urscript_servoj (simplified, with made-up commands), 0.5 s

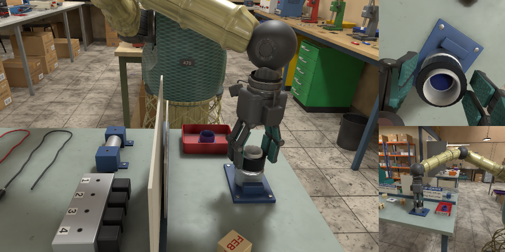R joints 116 8 60 81 121 72 45, 800 119 940, 0 0 -100, -27 96 -1, 70. Torso joints 545. Base. Camera 1298 -52 1270, -88 6 -46, 5 100 4
servoj([2.0262, 0.1451, 1.0519, 1.4100, 2.1107, 1.2528, 0.7787])
rq_move(95)
set_torso([0.545])
set_base([0.000, 0.000, 0.0000])

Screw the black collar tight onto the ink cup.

servoj([1.9435, 0.1872, 1.1788, 1.4135, 1.9892, 1.3338, -0.2371])
